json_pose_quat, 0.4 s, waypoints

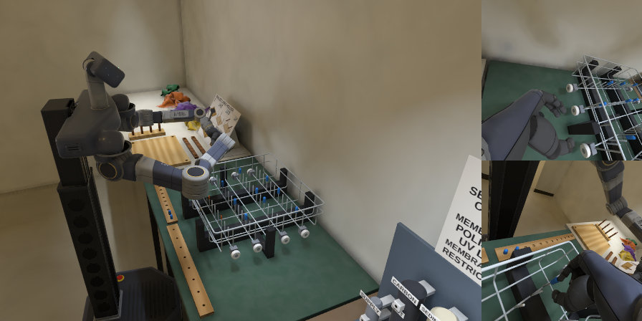R 413 -15 167, -1 0 -100, -65 76 1, 8, tips 15 30 124, 15 63 126, 7 43 69, -10 41 63, -22 40 55. L 537 252 171, -16 -87 -47, -90 -6 43, 46, tips 14 -16 124, 23 -77 125, 6 -78 125, -10 -40 66, -22 -39 59. Base. Camera 264 -1349 986, 21 85 -48, 97 -23 0
{"right": {"position": [0.413, -0.015, 0.167], "rotation": [0.003, 0.345, -0.939, -0.002], "gripper": 0.008, "thumb": [0.015, 0.030, 0.124], "index": [0.015, 0.063, 0.126], "middle": [0.007, 0.043, 0.069], "ring": [-0.010, 0.041, 0.063], "little": [-0.022, 0.040, 0.055]}, "left": {"position": [0.537, 0.252, 0.171], "rotation": [0.467, 0.694, -0.501, 0.219], "gripper": 0.046, "thumb": [0.014, -0.016, 0.124], "index": [0.023, -0.077, 0.125], "middle": [0.006, -0.078, 0.125], "ring": [-0.010, -0.040, 0.066], "little": [-0.022, -0.039, 0.059]}, "base": [0.000, 0.000, 0.000]}

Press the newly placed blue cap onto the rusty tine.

{"right": {"position": [0.414, -0.018, 0.151], "rotation": [0.001, 0.344, -0.939, -0.001], "thumb": [0.015, 0.031, 0.124], "index": [0.015, 0.064, 0.126], "middle": [0.006, 0.043, 0.074], "ring": [-0.010, 0.040, 0.066], "little": [-0.021, 0.039, 0.059]}, "left": {"position": [0.537, 0.251, 0.172], "rotation": [0.467, 0.695, -0.501, 0.219]}}
